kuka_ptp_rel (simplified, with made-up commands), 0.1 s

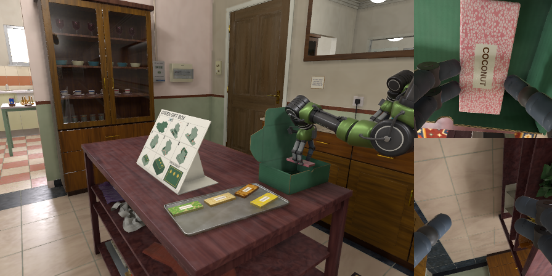R joints 0 -11 134 -31 -100 -96, 436 -252 200, 35 17 -92, -6 98 16, 60, tips 0 -39 145, 12 38 147, -12 38 146. L joints -2 8 96 40 -98 102, 516 139 92, 0 1 -100, 4 -100 -1, 40, tips 0 29 145, 12 -29 146, -12 -29 147. Torso joints 694. Base. Camera -120 1032 431, 82 -53 -24, -54 -84 1

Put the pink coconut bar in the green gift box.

R: GRIP(60.1)
L: PTP_REL {A1 -0.18, A2 -0.01, A3 -2.24, A4 -0.08, A5 1.84, A6 -1.30}
L: GRIP(25.4)
